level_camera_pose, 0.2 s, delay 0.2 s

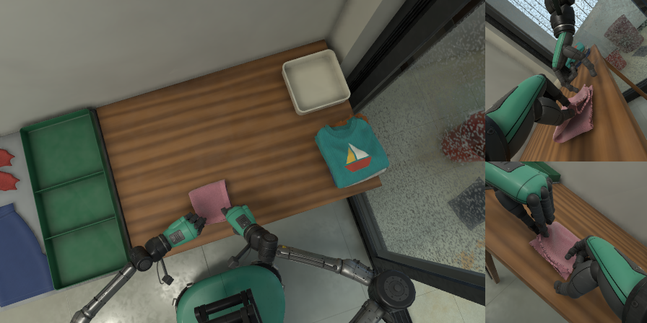R -41 1117 -14, -23 97 -3, -54 -10 83, 32, tips 15 15 124, 15 79 125, 6 44 74, -10 40 66, -21 39 60. L -133 1101 -16, 38 81 45, -79 54 -30, 0, tips 16 -36 125, 16 -53 126, 7 -45 63, -10 -43 56, -22 -42 51. Base. Camera 1164, 0 99 17, 100 0 0
R490779246477597497446490583032t500500500i500500500m500500500r500500500l500500500 L467775246538581545421554470000t500500500i500500500m500500500r500500500l500500500 B500500500

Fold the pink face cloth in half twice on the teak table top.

R490778246477597497446490583032m500499500 L467774246538581545421554470000t500486495i502513495
